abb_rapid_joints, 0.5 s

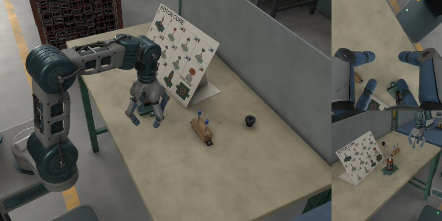R joints 80 -85 4 105 -1 71 -85, 426 -131 183, 0 0 -100, -2 100 0, 72, tips 0 -45 157, 46 0 157, 0 46 157, -45 0 157. Torso joints 594. Base. Camera -17 -917 1024, 40 62 -67, 84 -55 0
MoveAbsJ [80.0,-85.0,4.3,104.9,-0.8,70.7,-85.2], vmax, fine, tool0;
g_MoveTo 72.1;
Set_thumb [0.0,-45.4,157.2];
Set_index [45.7,0.0,157.0];
Set_middle [0.0,45.8,157.4];
Set_ring [-45.5,0.0,157.3];
Set_torso [594.1];
Set_base [0.0,0.0,0.0];

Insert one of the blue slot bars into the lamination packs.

MoveAbsJ [80.2,-85.3,3.9,105.2,-0.8,70.7,-85.1], vmax, fine, tool0;
g_MoveTo 72.7;
Set_thumb [0.0,-45.6,157.3];
Set_index [46.1,0.0,156.9];
Set_middle [0.0,46.3,157.4];
Set_ring [-45.9,0.0,157.2];
Set_base [103.7,-6.3,-7.2];
